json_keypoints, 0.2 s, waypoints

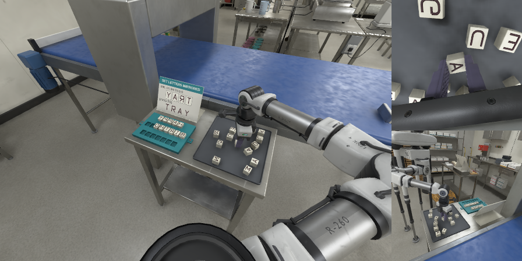R 706 -163 28, 1 0 -100, 100 -8 1, 25. Base. Head 2 46. Camera 251 2 559, 70 2 -72, 3 -100 0
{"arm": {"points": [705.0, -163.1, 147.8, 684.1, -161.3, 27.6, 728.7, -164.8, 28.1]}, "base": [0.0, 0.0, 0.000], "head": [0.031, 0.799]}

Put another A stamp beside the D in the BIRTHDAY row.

{"arm": {"points": [704.9, -163.1, 158.8, 696.4, -162.3, 38.7, 716.3, -163.9, 39.0]}, "base": [-0.1, -0.2, 0.000]}
